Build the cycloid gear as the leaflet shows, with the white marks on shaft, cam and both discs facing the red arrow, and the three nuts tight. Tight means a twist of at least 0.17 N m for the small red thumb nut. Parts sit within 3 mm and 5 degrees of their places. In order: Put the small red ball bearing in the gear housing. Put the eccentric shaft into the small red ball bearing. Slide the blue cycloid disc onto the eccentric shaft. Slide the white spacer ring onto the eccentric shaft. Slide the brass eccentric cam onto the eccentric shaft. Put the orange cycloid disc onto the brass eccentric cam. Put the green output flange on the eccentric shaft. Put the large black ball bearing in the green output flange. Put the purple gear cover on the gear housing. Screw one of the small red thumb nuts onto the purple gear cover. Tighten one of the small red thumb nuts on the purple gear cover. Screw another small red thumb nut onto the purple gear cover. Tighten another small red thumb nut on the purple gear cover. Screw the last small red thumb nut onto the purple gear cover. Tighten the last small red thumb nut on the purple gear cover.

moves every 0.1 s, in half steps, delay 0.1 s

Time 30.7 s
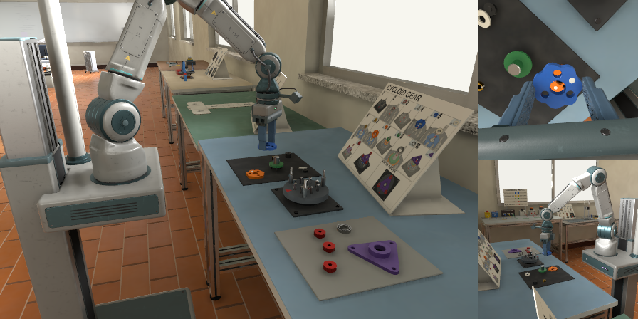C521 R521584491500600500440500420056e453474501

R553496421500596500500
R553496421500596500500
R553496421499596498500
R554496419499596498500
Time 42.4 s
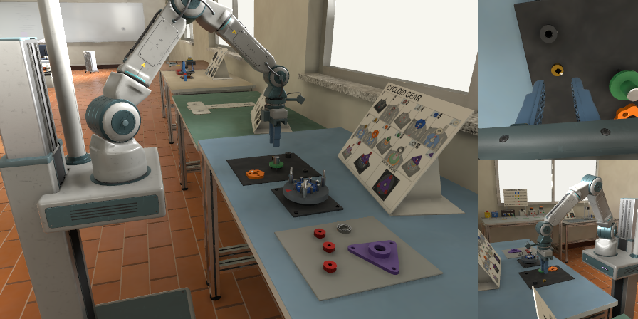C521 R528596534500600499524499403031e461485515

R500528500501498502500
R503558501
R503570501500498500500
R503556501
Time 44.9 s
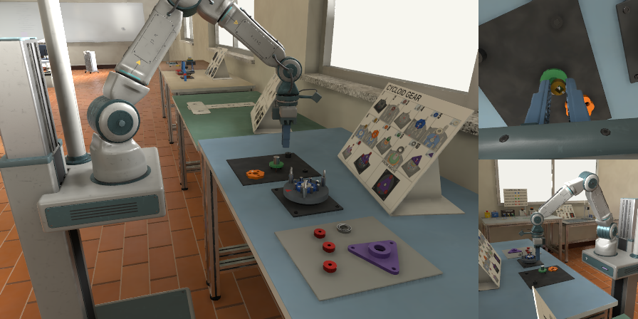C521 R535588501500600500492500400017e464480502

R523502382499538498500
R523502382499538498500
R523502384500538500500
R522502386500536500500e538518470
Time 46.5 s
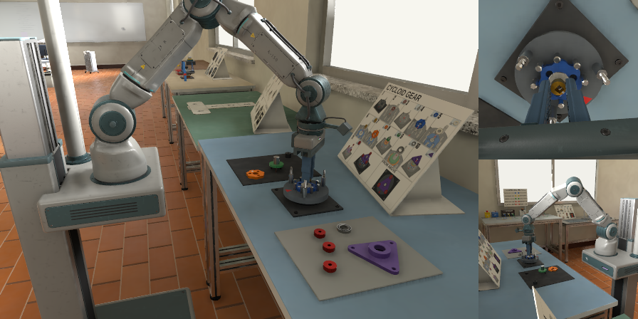C521 R543597460500600501452501412017e478488489

R500514500
R500510500
hold
hold
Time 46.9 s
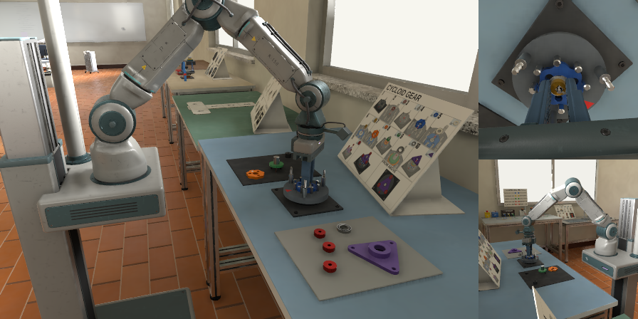C521 R543599460500600501452501412017e479489489

R500502500500500500510
R500502500500500500509
hold
hold
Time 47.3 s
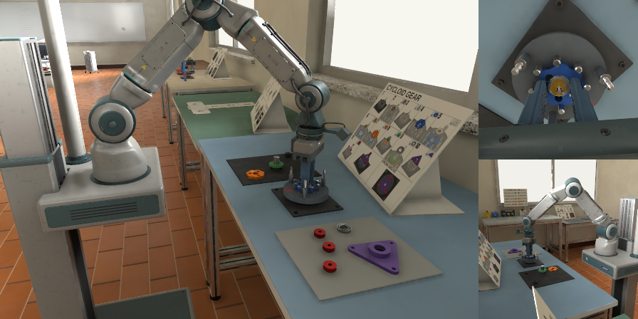C521 R543599460500600501452501412026e479489489

R500482500
R498452501
R485434517
R462440545500498500500
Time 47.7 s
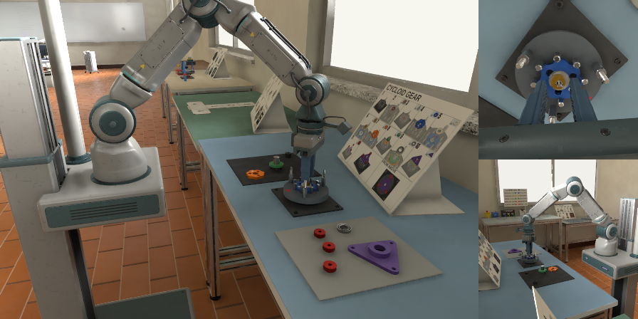C521 R542592461501600502452502412026e475485489

R442466572498496501500
R428492586498494501500
R423510590498492501500
R422516591500490500500
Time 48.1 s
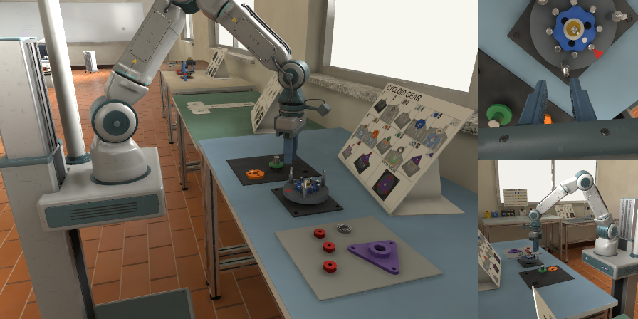C521 R531588474501600501455501411026e465478493

R422516593500490500500
R422516591498492501500
R434522577499494503500
R452532558501496502500
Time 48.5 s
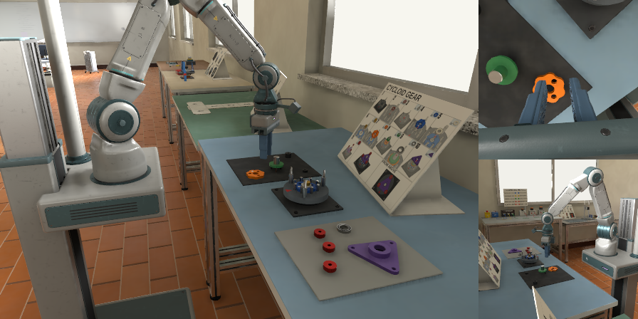C521 R514592494500600500461500408026e451472499

R474532532
R489518515
R495504504500500500500
hold
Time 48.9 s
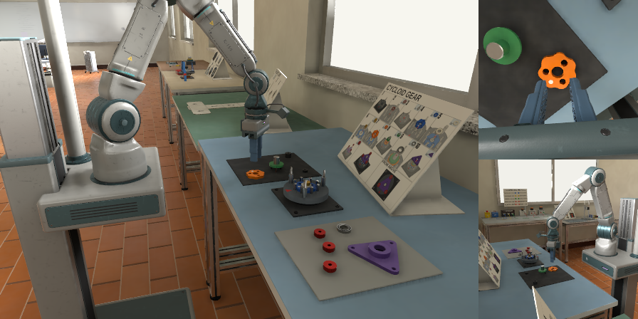C521 R510596499500600500461500408026e451473501

hold
R502516499500500500540
R503534501500500500540e522516517
R501546502500500500529e530522521
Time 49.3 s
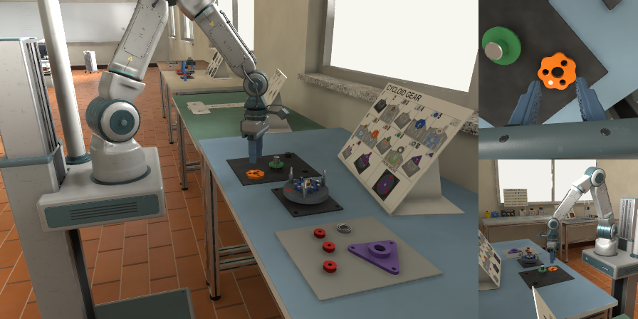C521 R511599499500600500462500408066e453474502

R499546503
R498542501
R500536500
R500522500
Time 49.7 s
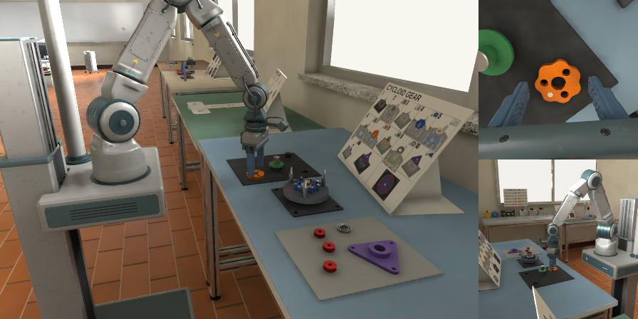C521 R510607499500600500462500408070e458478505

hold
hold
hold
R500500500500500500460
R500500500500500500460
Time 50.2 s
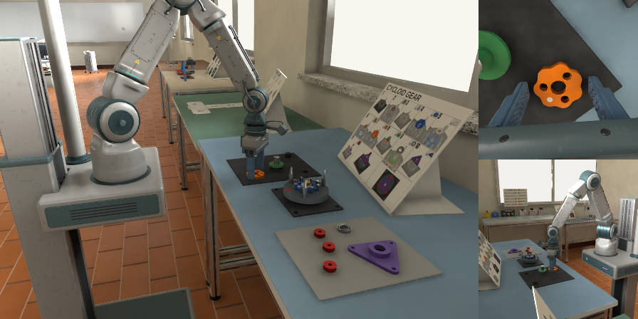C521 R510609499500600500462500408070e460479505

R500500500500500500460
R500500500500500500490
R500494500500500500490
R500468500500500500490
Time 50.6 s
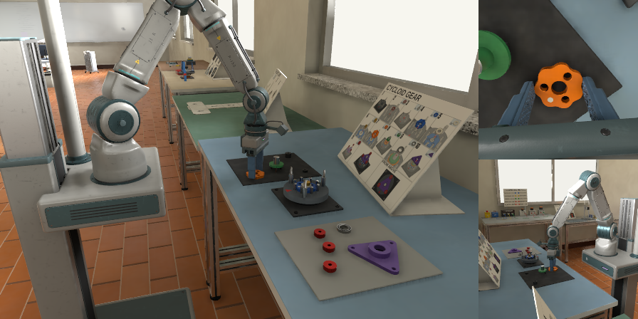C521 R510609499500600500462500408056e460479505

R502434499
R506404493
R516394481500494500500
R537418458500468500500
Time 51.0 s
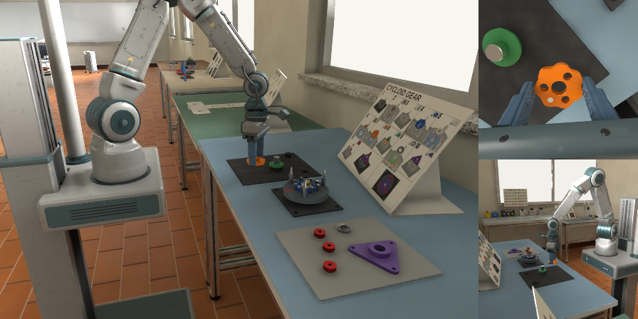C521 R512592498501600500463500407056e449472500

R554450434499438503500
R566476421499416503500
R568484420500408500500
R568486420500404500500
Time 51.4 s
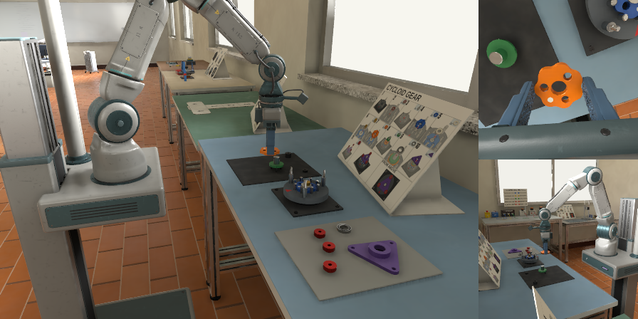C521 R524584483500600500513500401056e455472492

R568488420500402500500e550520463
R568490420500402500500
R564494421500408500500
R557514431499436498500
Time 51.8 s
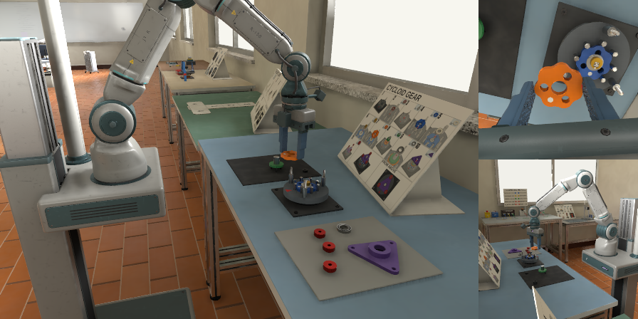C521 R537582467499600500572500430056e465477483

R545540446499466498500
R527558470
R510556487
R502536499
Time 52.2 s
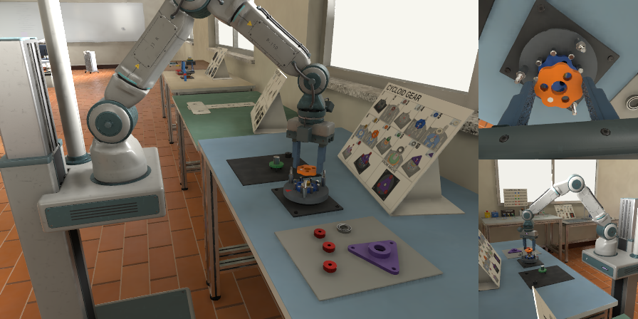C521 R543592460500600500581500442056e474483479

hold
R500500500
hold
hold
R500508500
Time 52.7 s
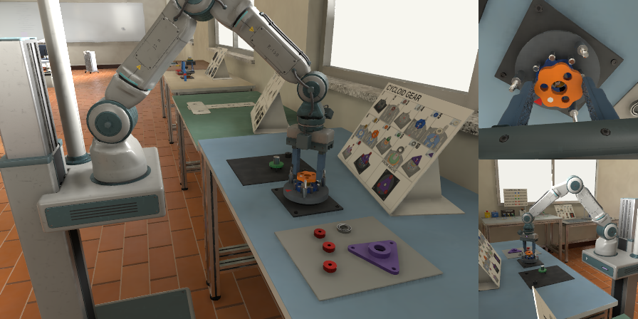C521 R543593460500600500581500442056e475484479

R498518501502500499500
R498522501
R500518500
hold
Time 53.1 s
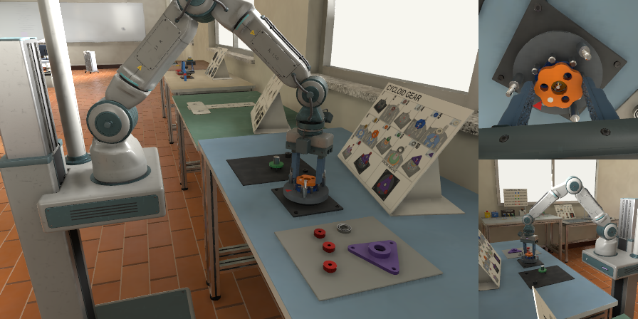C521 R543597460501600501581500442056e476485479

R500506500
hold
hold
R500500500500500500510
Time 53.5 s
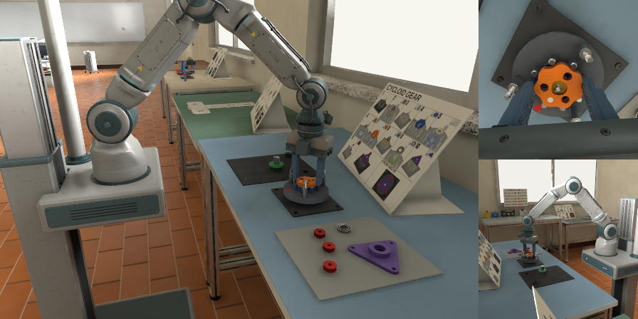C521 R543597460501600501581500442056e477485479

R500500500500500500506
hold
hold
R500494500
R498468501
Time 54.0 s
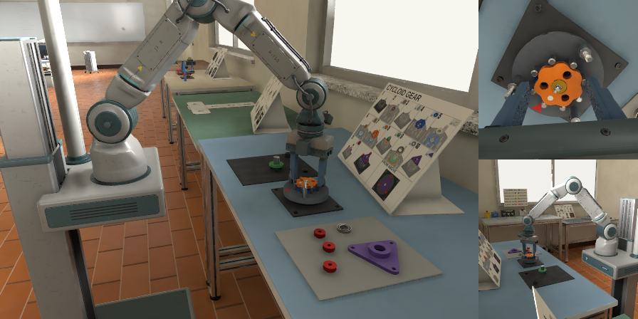C521 R543597460500600501581500442066e476485479

R497440508500498500500
R489436537500480500500
R479454568498460501500
R471484591498434501500
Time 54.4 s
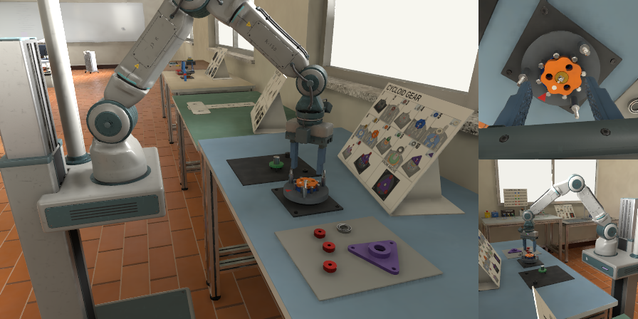C521 R542587464501600501586500449062e469480480

R468504594498414501500e475484523
R468516594501404502500
R469520591501408502500
R475530574500436500500
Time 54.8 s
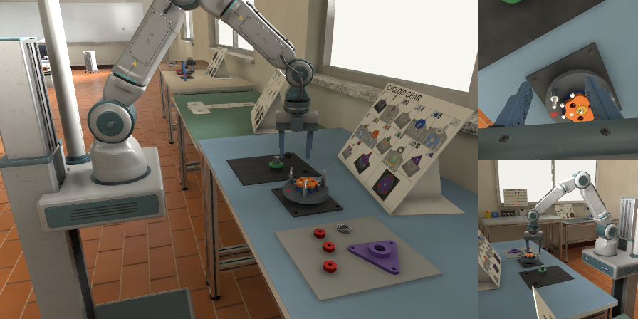C521 R536588483500600500600500505062e465477484

R482536552500468500500
R491528527500490500500
hold
hold
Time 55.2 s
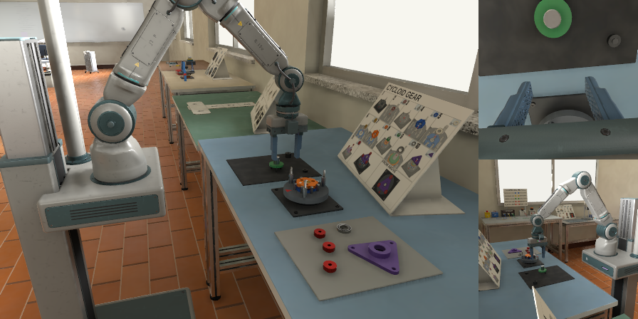C521 R533594492500600500596500527062e466478486

hold
hold
R492500524500514500476
R484502553500530500500
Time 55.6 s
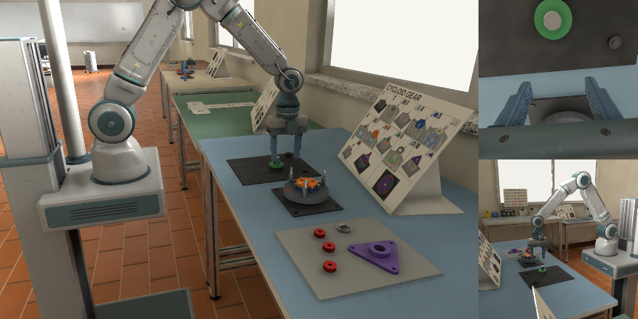C521 R532594493500600500597500524060e466478487

R478504582500542500500
R476508587500546500500
R483520560500534500500
R491532527
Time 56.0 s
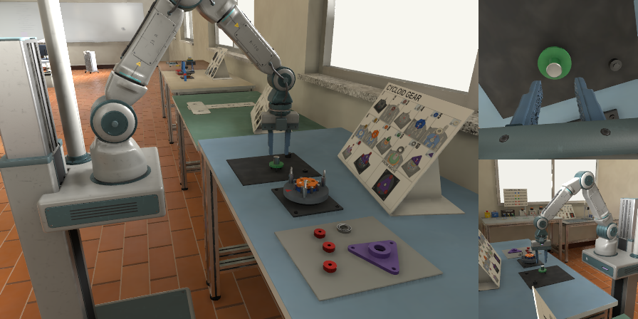C521 R528596509500600500600500497038e464478495

R499538503
R500534500
R501520502
R500506500
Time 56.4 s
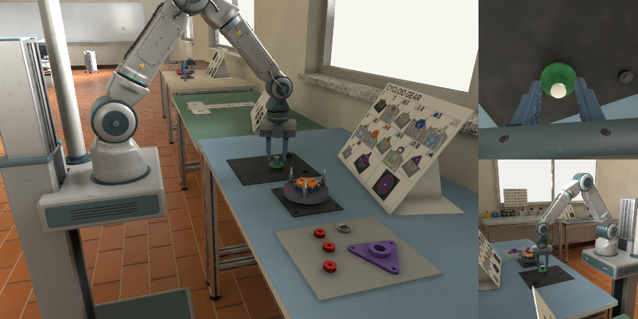C521 R528602510500600500600500496038e468481497

hold
hold
hold
R500500500500500500462
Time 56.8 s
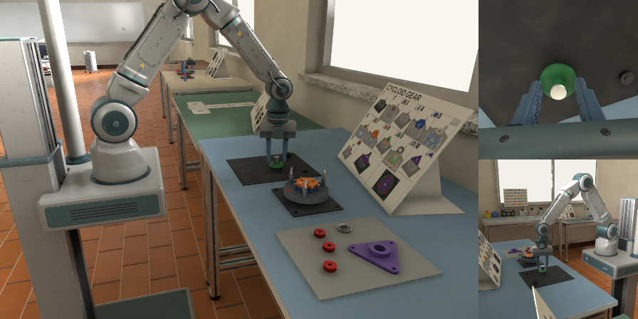C521 R528602509500600500600500496038e468481497

hold
hold
hold
R500484500
R500454500
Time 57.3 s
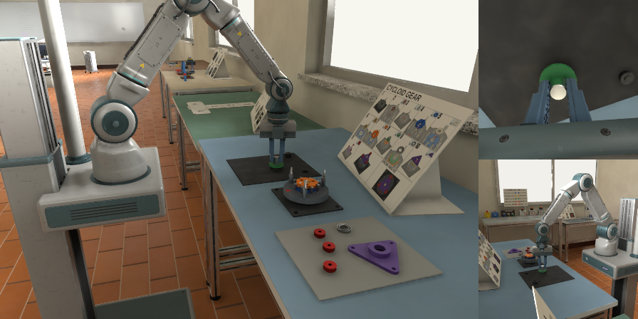C521 R528602509500600500600500496018e467481496

R505424485
R513412461500502500500
R522426429500506500500e473478470
R529450405500512500500
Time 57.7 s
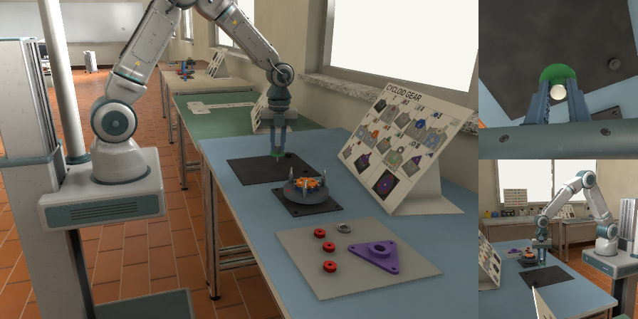C521 R529587505500600500600500495018e460475491

R532470391500516500500
R536476383500516500500
R535478381500516500500
R536476383500516500500
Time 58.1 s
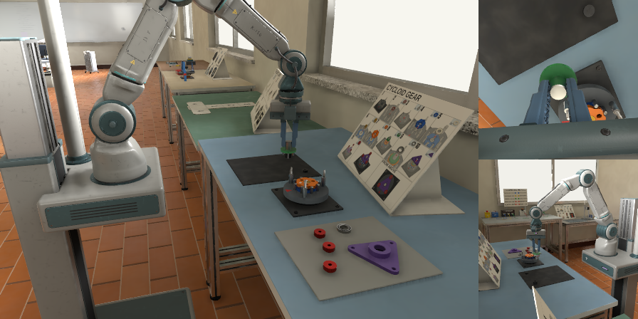C521 R536581483500600500599500485018e463475484

R533490393500514500500
R529512405498510501500
R521536432
R510550466
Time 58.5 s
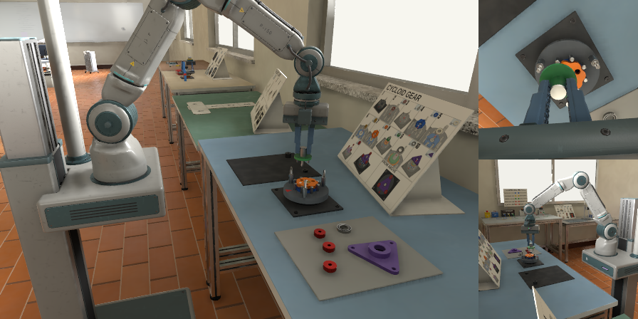C521 R542581462499600500597501476018e469479477

R503544490
R500524500
R500506500
hold
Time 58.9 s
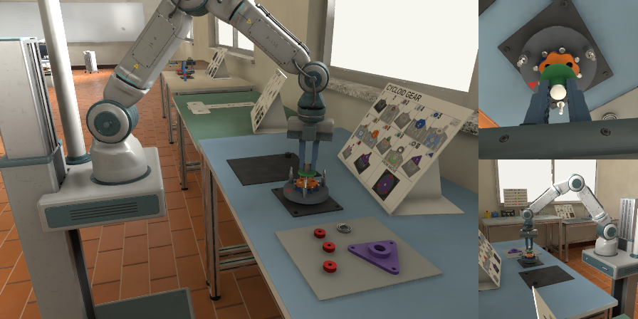C521 R543588459500600500597500476018e472481477

hold
R500508500
R500516500502500499500
R500518500
R500514500
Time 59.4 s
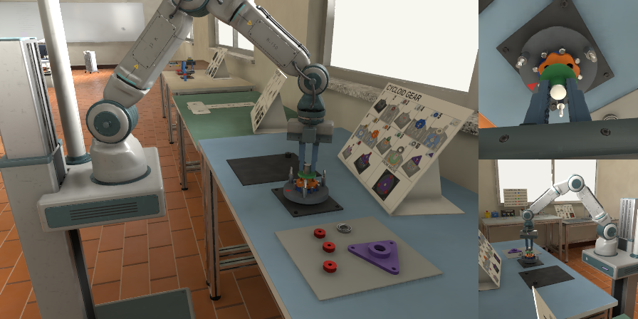C521 R543590460500600500597500476018e473482476

R498512501
R498514501
R500514500
R500512500
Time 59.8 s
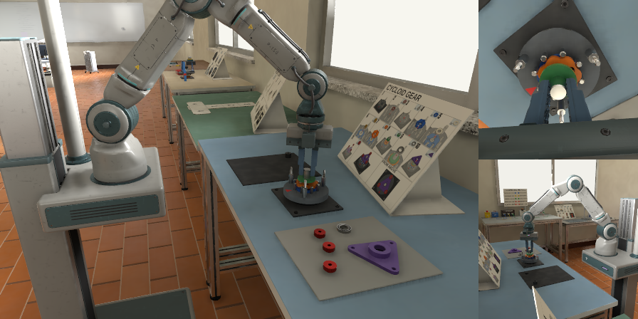C521 R543593460500600500597500476018e474483476

R500508500
hold
hold
R500504500500500500526
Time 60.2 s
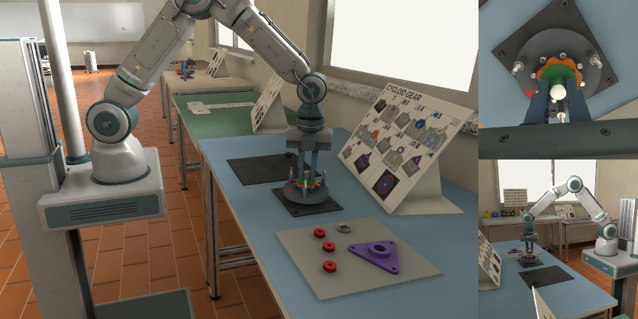C521 R543594460500600500597500476018e474483476

hold
hold
hold
R501482497
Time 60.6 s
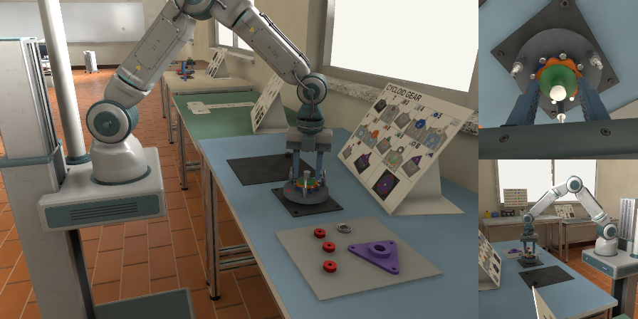C521 R543594460500600500597500476044e475483476

R503454492e483486507
R513446467
R529468431
R542500398
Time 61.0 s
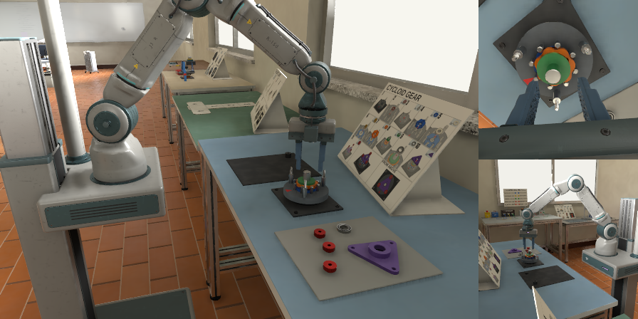C521 R545586453500600500597500476044e474482474

R546518387
R544522388
R545522390
R539528401
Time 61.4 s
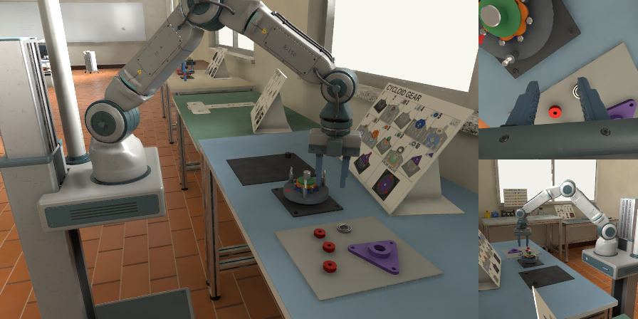C521 R555590431500600501597500476044e483492462

R528538429
R514534460
R507520484
hold
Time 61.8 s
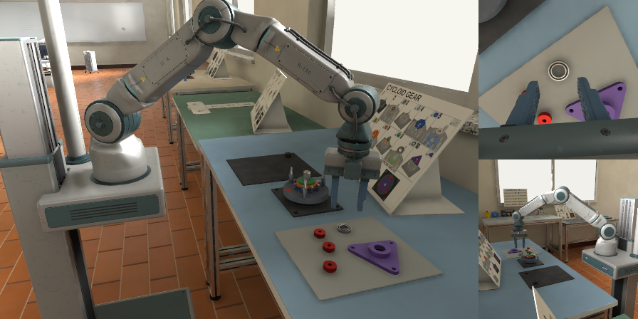C521 R559596420500600501597500476044e488500456

hold
hold
hold
R498528501
R498558501
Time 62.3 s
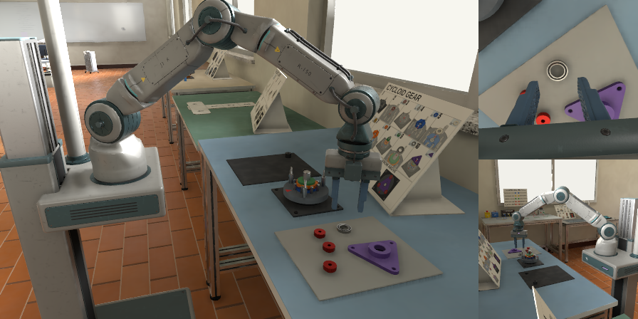C521 R559596420500600500597500476044e488500456

R498572501
R500556500
R498532501
hold
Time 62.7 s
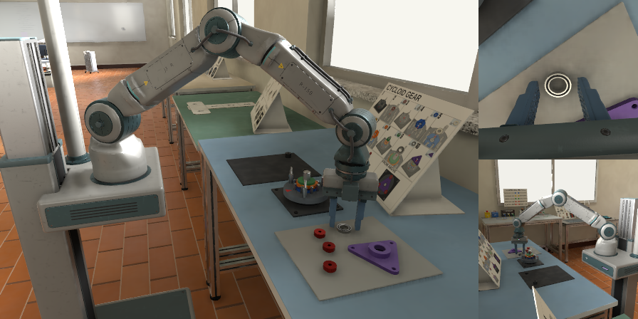C521 R558609421500600500597500476044e492505455

R500502500
hold
hold
R500500500498500501460
R500500500498500501460e504502509
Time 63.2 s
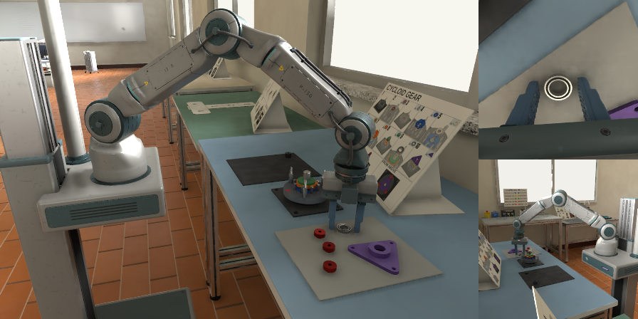C521 R558609421500600500597500476031e492505455

R500500500500500500469e503502507
hold
R500484500
R500458500
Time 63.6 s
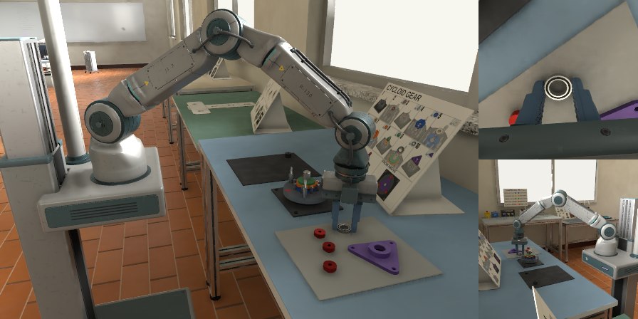C521 R558609421500600500597500476031e492505456

R496432512
R487420533
R476426561
R467444581
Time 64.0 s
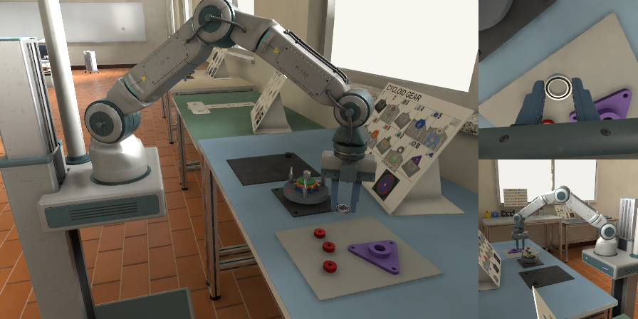C521 R557596425500600500597500476031e488499458

R462460596
R459466600
R460466601
R459468600
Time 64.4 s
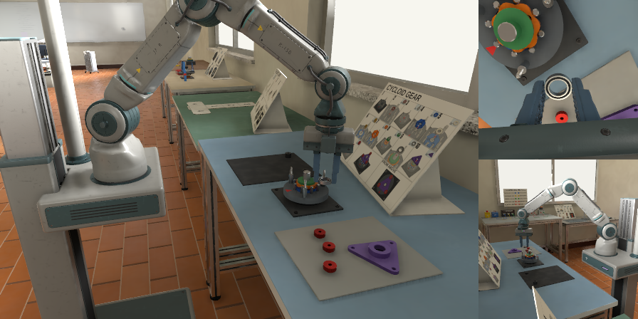C521 R548587446501600500597499476031e476485471

R465484587
R476510559e485488532
R489524532
R496518512
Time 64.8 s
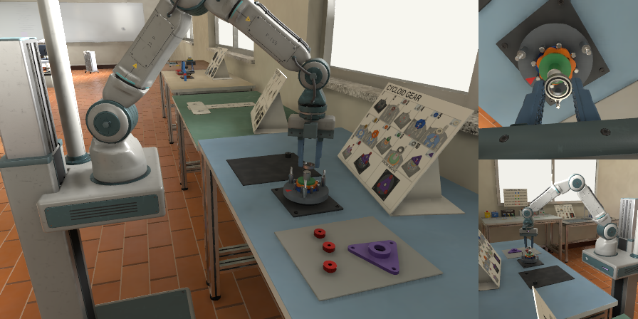C521 R543587459500600500597500476031e472481477

hold
hold
R500500500
R500502500
R500512500
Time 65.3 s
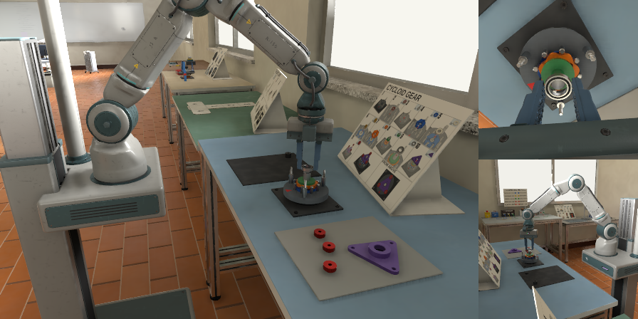C521 R543588460500600500597500476031e472481477

R499522498
R500528500502500499500
R500526500
R500526500
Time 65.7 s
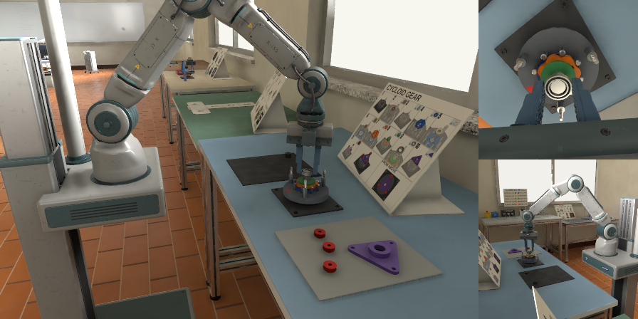C521 R543592460500600501597500476031e474483477

R500524500
R500516500
hold
hold
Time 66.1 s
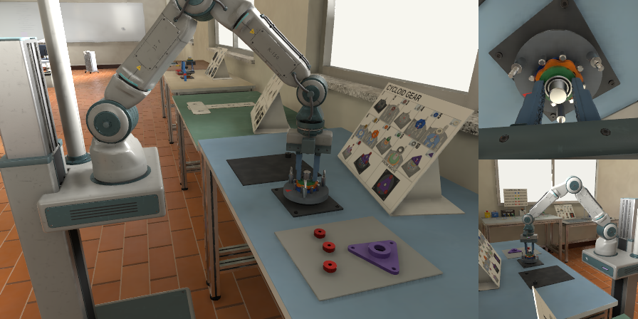C521 R543596460501600501597500476031e475484477

R500504500500500500523
hold
hold
R497498499
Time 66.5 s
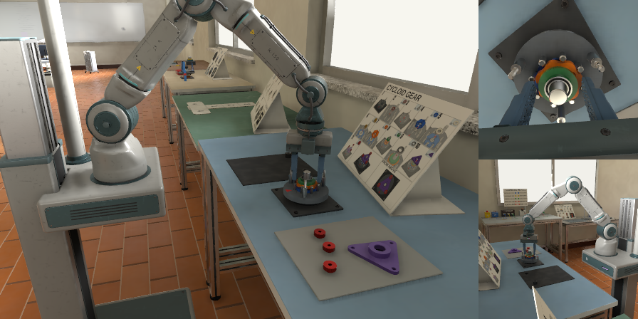C521 R543596460501600501597500476054e476484477

R499480496
R503452492
R514440471
R530456433498498501500
